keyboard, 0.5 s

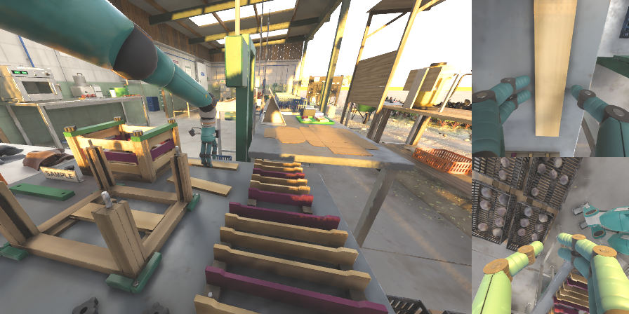R 362 67 -189, -1 100 1, -96 0 -29, 20, tips 0 -19 145, 12 18 146, -12 18 147. L -106 288 609, 1 100 0, 22 0 98, 57, tips 0 37 145, 12 -36 147, -12 -36 147. Base. Head 46 24. Camera 317, 0 41 91, 100 0 0

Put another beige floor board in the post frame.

L> f12 x30 thumb 0 -27 -10 index 0 21 -7 middle 0 21 -6
